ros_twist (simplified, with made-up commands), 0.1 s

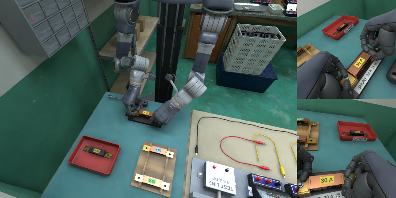R 461 -54 34, 19 33 -92, 86 -51 0, 0, tips 15 38 105, 20 54 107, 7 44 67, -10 41 60, -22 40 52. L 462 38 36, -19 -32 -93, -86 52 0, 0, tips 17 -35 106, 18 -57 108, 7 -44 65, -9 -42 58, -22 -41 53. Base. Camera 847 106 633, -62 -17 -77, -25 97 0

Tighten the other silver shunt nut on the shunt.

right_twist: {linear: {x: 0.000, y: -0.002, z: -0.006}, angular: {x: -0.09, y: 0.05, z: 1.14}}
right_gripper: {position: 0.006}
right_thumb: {thumb_x: 0.000, thumb_y: 0.000, thumb_z: 0.000}
right_index: {index_x: -0.011, index_y: 0.010, index_z: 0.005}
right_middle: {middle_x: 0.000, middle_y: -0.003, middle_z: 0.011}
right_ring: {ring_x: 0.000, ring_y: 0.000, ring_z: 0.000}
right_little: {little_x: 0.000, little_y: 0.000, little_z: 0.000}
left_twist: {linear: {x: 0.003, y: -0.007, z: 0.000}, angular: {x: 0.02, y: 0.02, z: 1.17}}
left_gripper: {position: 0.006}
left_thumb: {thumb_x: 0.000, thumb_y: 0.000, thumb_z: 0.000}
left_index: {index_x: -0.010, index_y: -0.012, index_z: 0.000}
left_middle: {middle_x: 0.000, middle_y: 0.000, middle_z: 0.000}
left_ring: {ring_x: 0.000, ring_y: 0.000, ring_z: 0.000}
left_little: {little_x: 0.000, little_y: 0.000, little_z: 0.000}
cmd_vel: {linear: {x: 0.000, y: 0.000}, angular: {z: 0.00}}
